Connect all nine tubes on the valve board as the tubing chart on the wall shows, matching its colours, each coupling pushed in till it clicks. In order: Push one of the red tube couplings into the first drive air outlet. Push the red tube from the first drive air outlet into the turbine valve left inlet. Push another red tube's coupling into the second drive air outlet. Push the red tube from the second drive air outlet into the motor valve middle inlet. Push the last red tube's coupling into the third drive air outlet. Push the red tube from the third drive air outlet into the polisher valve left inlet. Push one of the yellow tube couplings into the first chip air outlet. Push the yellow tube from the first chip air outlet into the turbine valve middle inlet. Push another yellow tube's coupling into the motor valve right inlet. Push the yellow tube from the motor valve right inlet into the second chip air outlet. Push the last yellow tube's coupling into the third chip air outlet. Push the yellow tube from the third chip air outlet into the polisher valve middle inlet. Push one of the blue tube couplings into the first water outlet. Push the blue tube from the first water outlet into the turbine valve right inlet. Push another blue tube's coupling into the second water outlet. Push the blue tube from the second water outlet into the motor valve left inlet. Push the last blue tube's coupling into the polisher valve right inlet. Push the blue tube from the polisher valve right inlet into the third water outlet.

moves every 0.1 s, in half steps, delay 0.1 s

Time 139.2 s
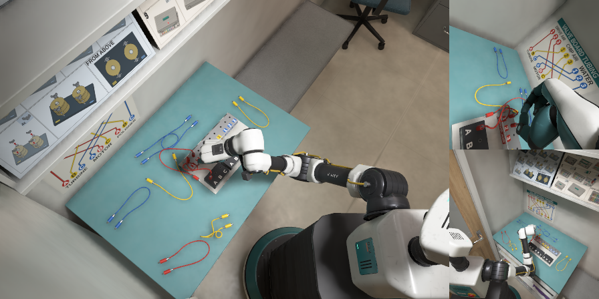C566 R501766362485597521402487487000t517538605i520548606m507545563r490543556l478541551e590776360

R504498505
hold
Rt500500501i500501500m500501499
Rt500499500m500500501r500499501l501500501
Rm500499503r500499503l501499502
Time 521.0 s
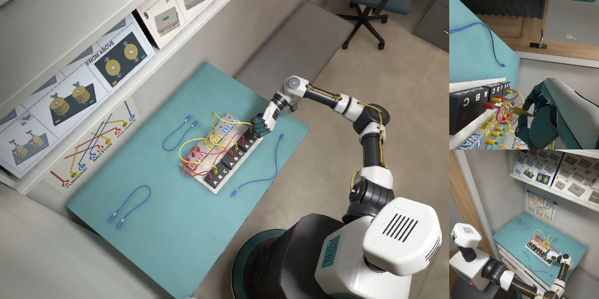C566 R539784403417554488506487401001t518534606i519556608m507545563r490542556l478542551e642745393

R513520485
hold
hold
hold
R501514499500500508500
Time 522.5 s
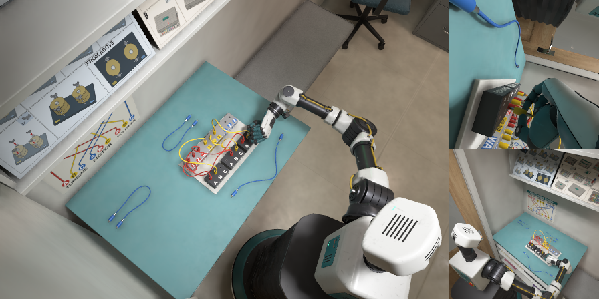C566 R537799403411543486513493401001t518534606i519556608m507545563r490542556l478542551e638761389

R491496502
hold
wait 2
R501500499
R501504499
R503506497
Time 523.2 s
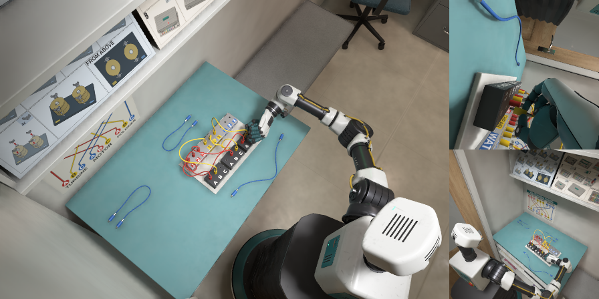C566 R535799404411544486512493401001t518534606i519556608m507545563r490542556l478542551e635763388

R503504497
R506504497
R507504499
hold
hold
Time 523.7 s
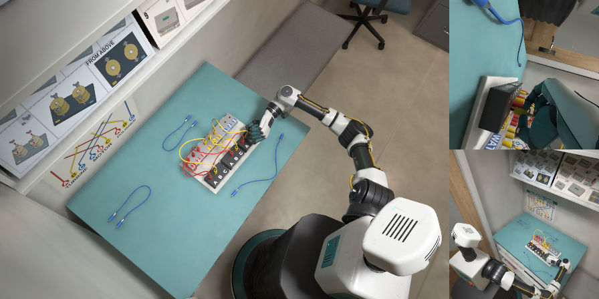C566 R536801404411543486513493401001t517534606i518556608m507545563r490542556l478542551e635763388

hold
hold
R501500499
R503502500t502513494i503487493m500500501r500500501l501500501
R503502500t503521487i504480486
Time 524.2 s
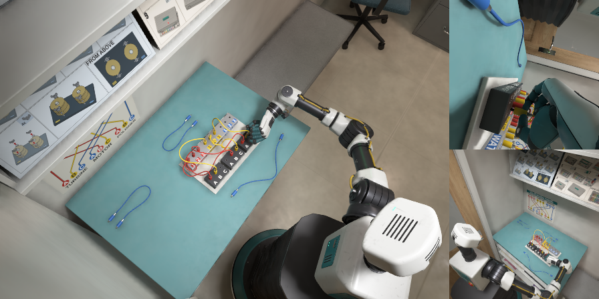C566 R537801404411544486512493401001t517534606i518556608m507545563r490542556l478542551e635763388

R501504499t504525483i506476482l500500501
R500508500i506476481r500501500
R500512500t504526482m500500499r500501499l500500499
R500516503i506476480
R501520504i506475480
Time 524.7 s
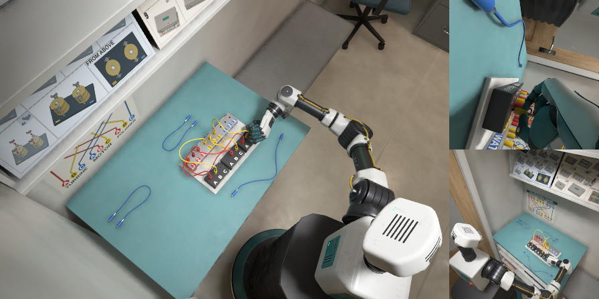C566 R537802405411543486513493401001t517535606i518556609m507545564r490543557l478542552e635764388

R501522504
R501522504
R503520506
R503514506
R500514503
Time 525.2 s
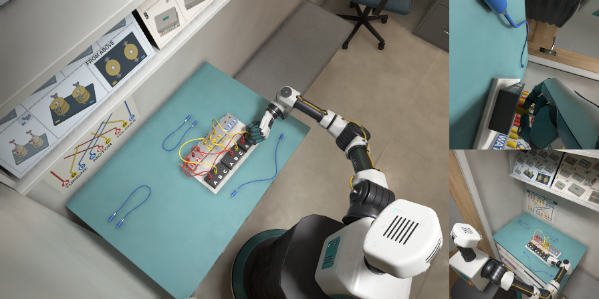C566 R537804405411543485513493401000t515537606i518558610m507545563r490543556l478542551e633766387

R497514503
hold
R500514503
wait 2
R500506503t503513493i503485491
R500498503t501500500i500499500
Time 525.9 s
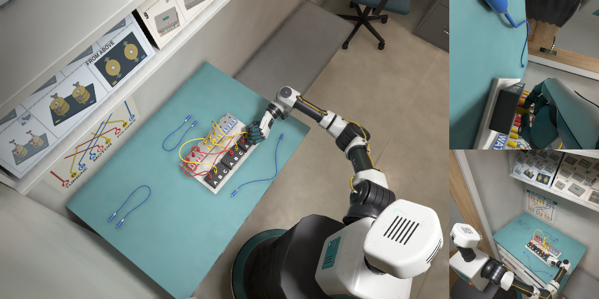C566 R537804405411543486513493401000t514537605i518558610m507545563r490543556l478542551e633766387

R500496503t500498500i500502500
R503494503t500495500i499504500
R518488502t500490500i499509498m500499503r500499502l500499501
R539482507t501491501i499509497m500499507r500498504l501497503
R561474525t502495501i500506498m500498507r500499503l501498505
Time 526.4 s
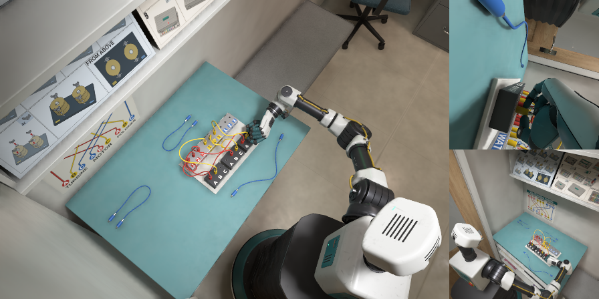C566 R538803406411544486512493401007t515532605i517563610m507545563r490543556l478541551e635764388

R573470544500500500500i500500499m499499507r500499506
R569462557496504496500i500498500m499500505l500500502
R549456559491510487500r500499505l500500502
R510462558481518477500r500500502
R477472554473528465500r500500502l500500502
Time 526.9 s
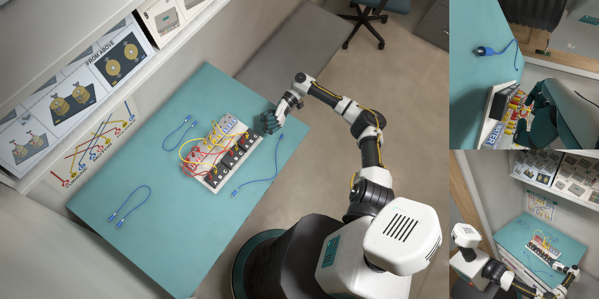C566 R553796417412547488509490401013t517527606i517568608m506543573r490540564l479539556e642750392

R458474549472534458500
R456466546473538456500l500500502
R461458544476542457500
R467454541478544458500
R466454537478544458500
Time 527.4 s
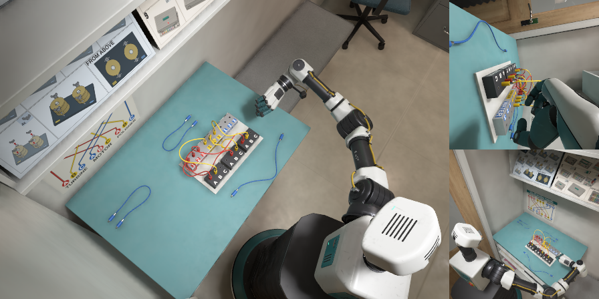C566 R546790431430572496475471408013t517527606i517568608m506543574r490540566l478539559e630754393

R463458534479544460500m500500501
R461466528480542464500
R461472522483540470500
R464476514487536474500
R471480507489528480500
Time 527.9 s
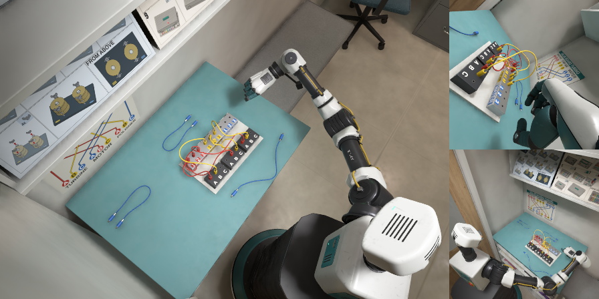C566 R538782440457590501435470430013t517527606i517568608m506543574r490540566l478539559e617755394

R484486501495516488500
hold
hold
hold
hold
